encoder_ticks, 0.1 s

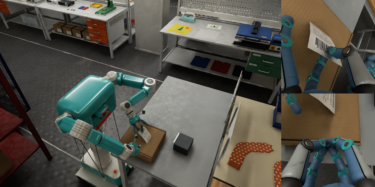R joints 125 45 -146 97 -154 -39 22, 485 -119 951, -2 67 -74, 72 -51 -47, 4, tips 0 -8 123, 9 0 124, 0 9 123, -10 0 123. L joints 83 35 -75 127 -141 91 103, 440 29 945, 68 -19 -70, 72 -2 70, 0, tips 0 6 121, 76 0 122, 0 -3 122, -83 0 119. Torso joints 396. Base. Camera 892 -790 2131, -36 66 -66, 89 46 -3
3471,2563,392,3149,298,1606,2298,4,0,-8,123,9,0,124,0,9,123,-10,0,123,2987,2446,1194,3489,444,3080,3215,0,0,6,121,76,0,122,0,-3,122,-83,0,119,396,0,0,2048

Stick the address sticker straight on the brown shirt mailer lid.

3466,2537,409,3146,312,1625,2305,4,0,-8,123,9,0,124,0,9,123,-9,0,123,2979,2441,1185,3497,429,3086,3224,0,0,-7,113,77,0,122,0,9,114,-85,0,117,396,0,0,2048
